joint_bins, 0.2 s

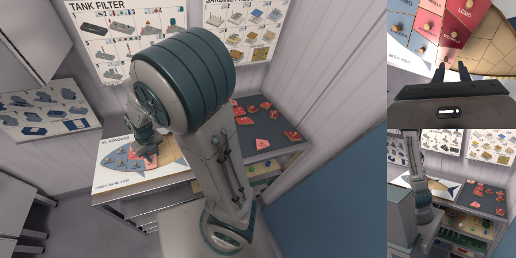R joints -50 15 -21 127 8 39 -4, 382 197 70, 0 0 -100, 46 -89 0, 33. Torso joints 532. Base. Head -17 49. Camera -2 128 641, 63 -19 -75, -29 -96 0

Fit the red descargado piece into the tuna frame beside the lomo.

137 117 118 141 125 126 136 75 128 128 128 128 128 128
